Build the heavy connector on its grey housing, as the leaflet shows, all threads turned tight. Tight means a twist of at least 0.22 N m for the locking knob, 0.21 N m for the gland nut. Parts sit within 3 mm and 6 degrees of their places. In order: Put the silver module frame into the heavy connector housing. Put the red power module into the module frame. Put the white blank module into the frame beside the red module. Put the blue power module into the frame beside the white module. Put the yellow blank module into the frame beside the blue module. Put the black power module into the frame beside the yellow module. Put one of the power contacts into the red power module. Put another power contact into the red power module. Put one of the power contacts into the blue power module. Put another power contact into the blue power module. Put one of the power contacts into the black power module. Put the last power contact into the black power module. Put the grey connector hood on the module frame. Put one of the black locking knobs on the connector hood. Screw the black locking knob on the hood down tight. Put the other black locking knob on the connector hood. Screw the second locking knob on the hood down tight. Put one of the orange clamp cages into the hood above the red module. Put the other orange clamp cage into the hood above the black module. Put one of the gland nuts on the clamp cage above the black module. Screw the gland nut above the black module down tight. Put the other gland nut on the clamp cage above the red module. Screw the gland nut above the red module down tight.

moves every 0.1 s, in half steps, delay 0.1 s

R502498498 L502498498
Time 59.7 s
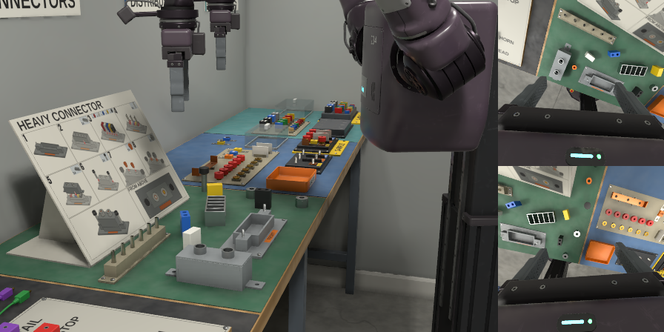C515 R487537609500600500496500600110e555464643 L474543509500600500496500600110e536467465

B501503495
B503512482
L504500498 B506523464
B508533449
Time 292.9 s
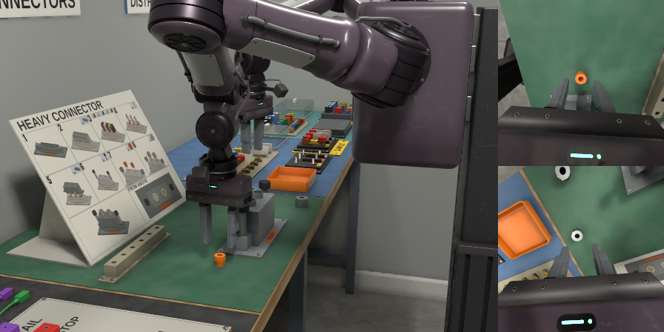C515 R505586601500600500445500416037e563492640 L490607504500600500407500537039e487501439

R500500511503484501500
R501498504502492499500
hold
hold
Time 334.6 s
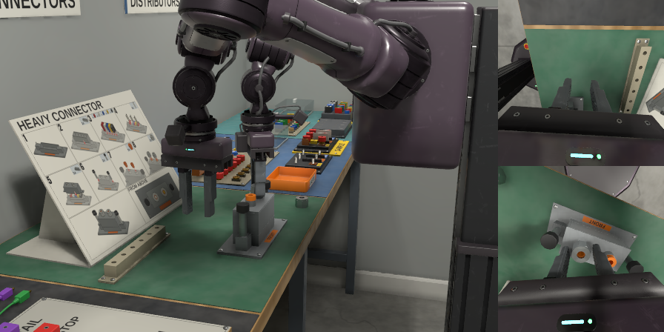C515 R508594544500600500526500403037e529481602 L482587490500600500407500536031e500497421

R503498501500392500500
R503498501498392501500
R503500501498390501500e511476479
R503500501500392500500
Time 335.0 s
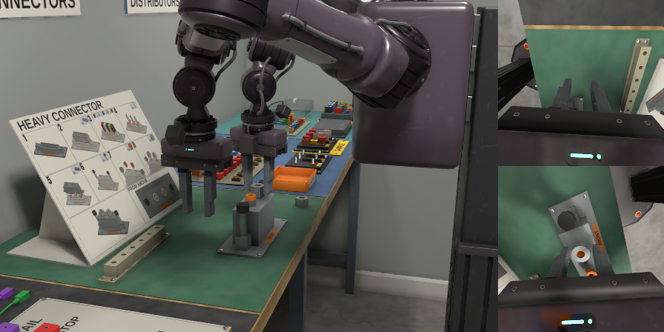C515 R508594544500600500589500454037e531476598 L482587490500600500407500536031e500497421

R503498501500392500500
R503498501500390500500
R503498501500392500500e513478472
R503498501500392500500
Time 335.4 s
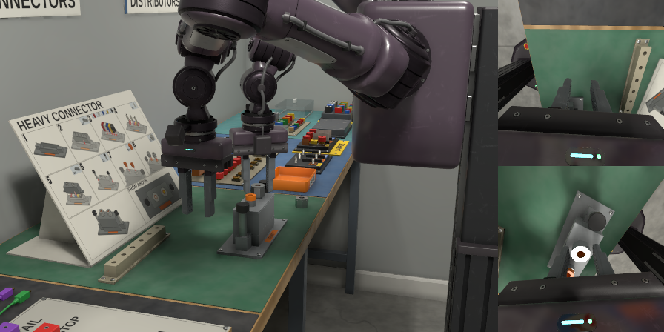C515 R508594544500600500594500535037e534471592 L482587490500600500407500536031e500497421

R503498501500392500500
R503500501500390500500
R503500503500398500463e510484470
R503498501500438500500
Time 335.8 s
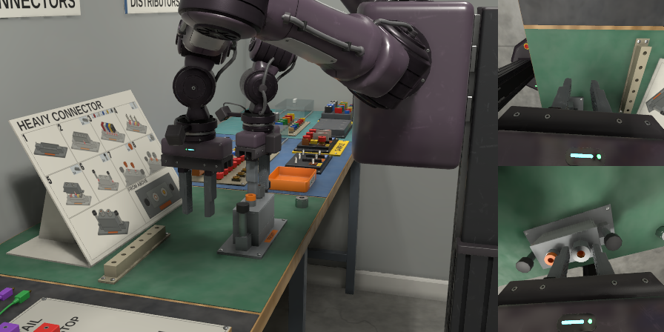C515 R508594544500600500538500592037e537466586 L482587490500600500407500536031e500497421

R503498501500478500500
hold
hold
hold
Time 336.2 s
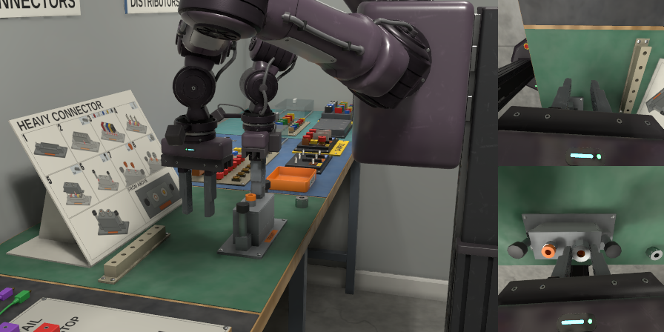C515 R508594544500600501520499598029e538465583 L482587490500600500407500536031e500497422

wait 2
R501500502498548501500
R501500502498594501500
R501500502498608501500e485520527
R501500502500608500500
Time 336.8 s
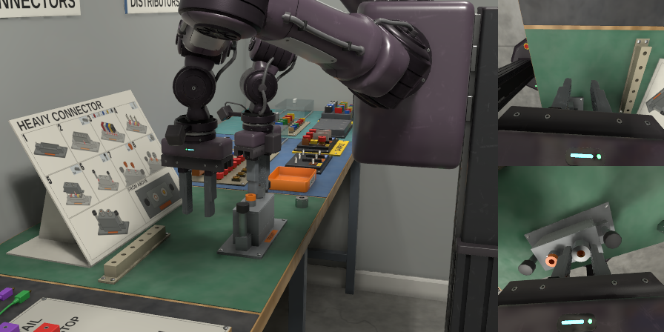C515 R508594544500600500561500579029e536467587 L482587490500600500407500536031e500497422

R503500501500608500500
R503500503500610500500
R503500503500610500500e488522524
R503500503500608500500
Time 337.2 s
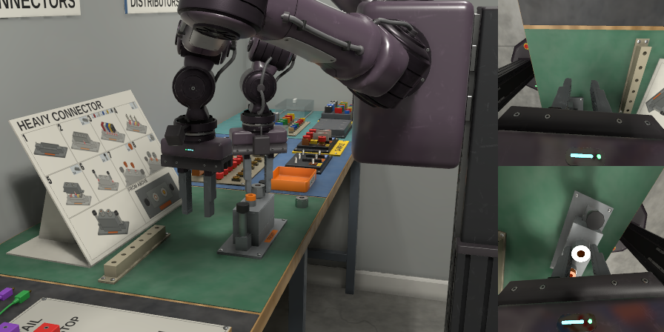C515 R508594544500600500600500508029e533471593 L482587490500600500407500536031e500497422

R503500503500608500500
R503500503500610500500
R503500503500610500500e489522517
R505500502500608500500
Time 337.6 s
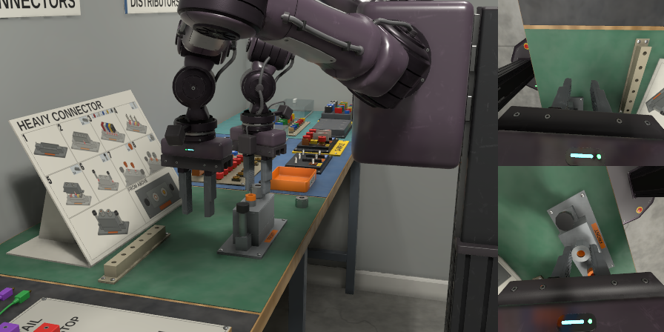C515 R508594544500600500573500431029e531476599 L482587490500600500407500536031e500497422

R505500502500608500500
R505500502500610500500
R505500502500608500500e490524514
R505500502500608500500
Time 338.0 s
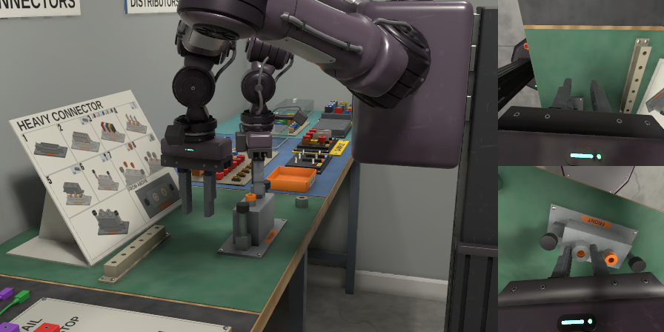C515 R508594544500600500498500400029e529482603 L482587490500600500407500536031e500497422

R504500500500608500500
R504500500500610500500e492524512
R504500500500610500500
R504500500500608500500e494522511
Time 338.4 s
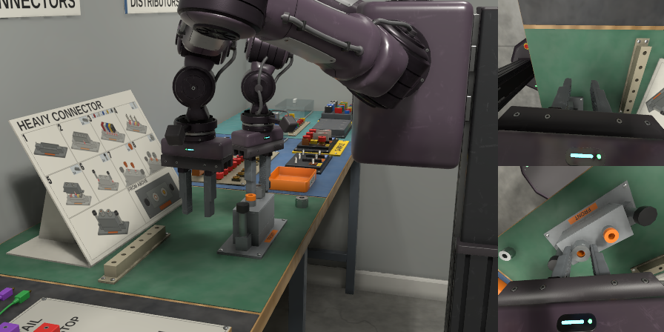C515 R508594545500600500425500434029e527487606 L482587490500600500407500536031e500497421

R504500500500608500500
R504500500500608500500
R504500499498608501500e494522511
R504500499498610501500
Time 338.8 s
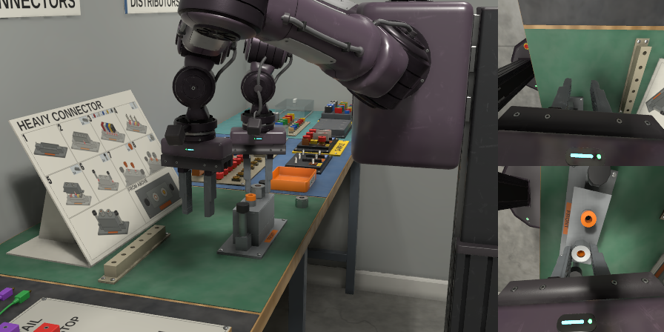C515 R508594545500600501401500511029e526492608 L482587490500600500407500536031e500497421

R502500499498610501500
R502500499498608501500e497522510
R502500499500608500500
R502500499500602500510
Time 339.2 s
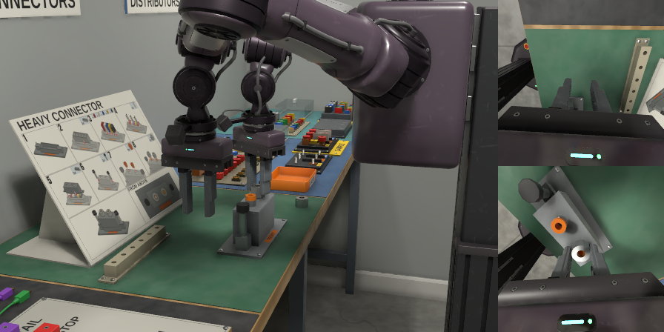C515 R508594545500600500441500581029e525497610 L482587490500600500407500536031e500497421

R503500501498564501508
hold
hold
R503500501500500500500
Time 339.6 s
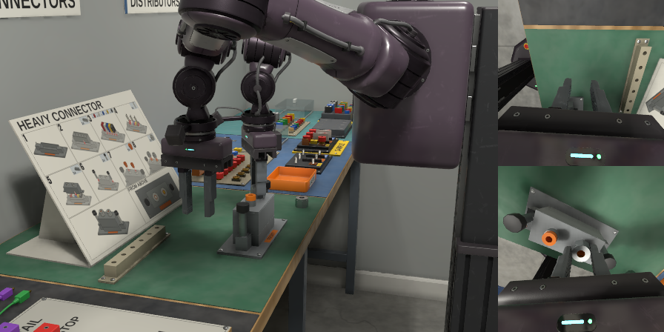C515 R508594545500600500476500597035e524500612 L482587490500600500407500536031e500497421

hold
hold
hold
R503498501500452500500e502484495
R503498501500402500500
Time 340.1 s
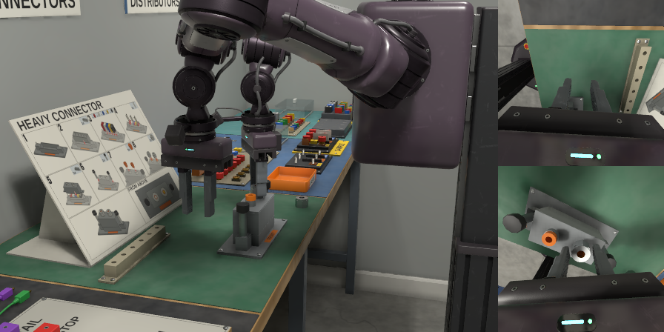C515 R508594544500600500471500596037e524500612 L482587490500600500407500536031e500497421

R503498501500386500500
R503500501500386500500e503480492
R503500501500386500500
R503498501500386500500e506474489
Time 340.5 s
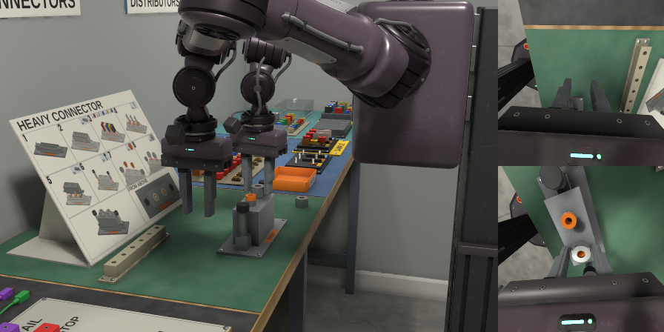C515 R508594544500600500405500531037e525494609 L482587490500600500407500536031e500497421

R503498501500386500500
R503498501498386501500e506476489
R503500501498386501500
R503500501500394500463
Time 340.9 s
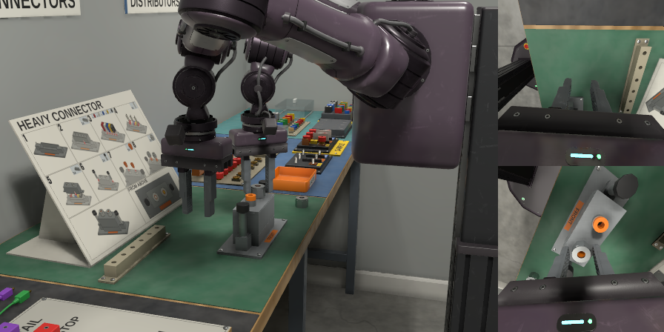C515 R508594544500600500410500456037e526490607 L482586490500600500407500536031e500497421

R503498501500434500500
R503498501500476500500
hold
hold
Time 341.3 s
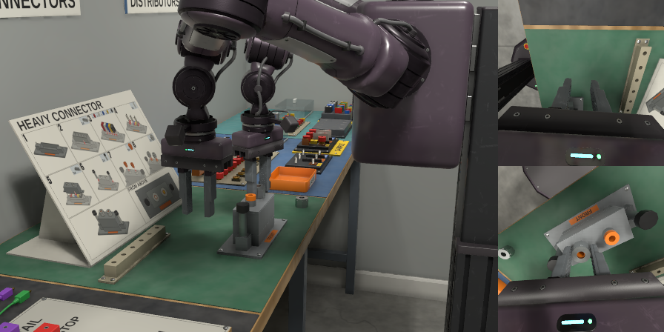C515 R508594544500600500435500424030e527487606 L482587490500600500407500536031e500497421

hold
R503498501501550502500e499506503
R503500501501598502500
R503500501500612500500e492524514
R503500503498612501500
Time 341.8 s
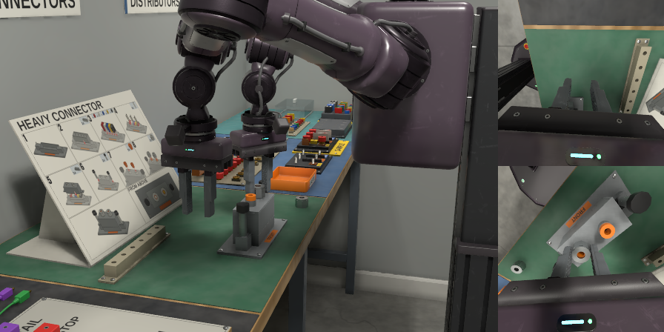C515 R508594544500600501408500462030e526490607 L482587490500600500407500536031e500497421

R503498503500614500500
R503498503500614500500e495522508
R503498503500612500500
R503498503500604500500
